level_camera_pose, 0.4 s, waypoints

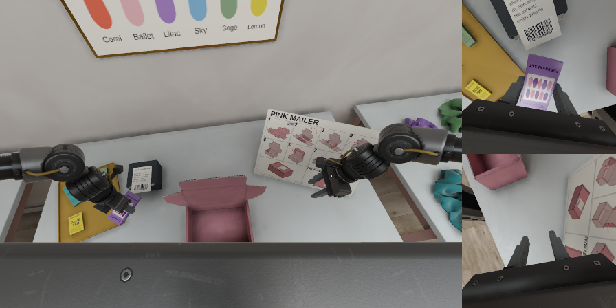R 287 657 256, -34 94 0, 0 0 100, 40. L -378 706 207, 0 100 0, 90 0 -44, 57. Base. Head 0 59. Camera 829, 0 86 52, 100 0 0
R572664314466594500500500600040 L405676302500600500590500456057 B500500500 E500500

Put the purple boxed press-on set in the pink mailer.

L433676284500600500554500416053
